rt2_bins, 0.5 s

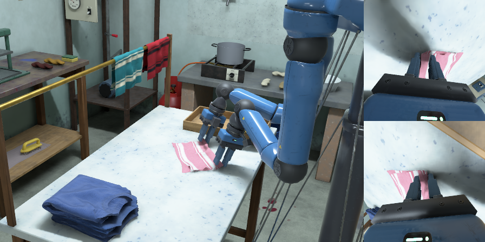R 460 -118 24, 26 23 -94, -74 -58 -35, 22. L 333 43 26, 27 17 -95, 74 60 32, 26. Base. Camera -29 1349 759, 35 -85 -39, -92 -39 5

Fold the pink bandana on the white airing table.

0 113 116 128 103 160 126 184 113 116 127 102 160 124 185 128 128 128
